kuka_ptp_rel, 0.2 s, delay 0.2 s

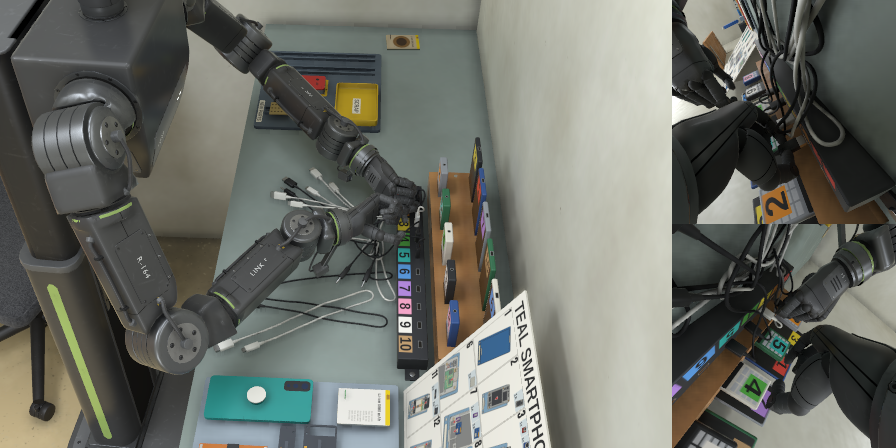R joints 18 24 -60 103 -47 -30 -9, 517 8 105, 98 -12 -14, 12 99 0, 13, tips 14 21 91, 14 58 91, 5 37 63, -9 34 55, -18 32 50. L joints 16 42 -51 100 -31 -10 -3, 538 133 56, 94 7 -34, -9 100 -3, 4, tips 15 -27 91, 15 -50 92, 5 -38 53, -9 -36 48, -18 -35 43. Torso joints 794. Base. Camera 492 -991 1109, -7 70 -71, 99 11 0

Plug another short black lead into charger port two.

R: GRIP(13.4)
L: PTP_REL {A1 -0.28, A2 -0.22, A3 0.31, A4 -0.31, A5 -0.26, A6 0.33, A7 -0.01}
L: GRIP(0.0)
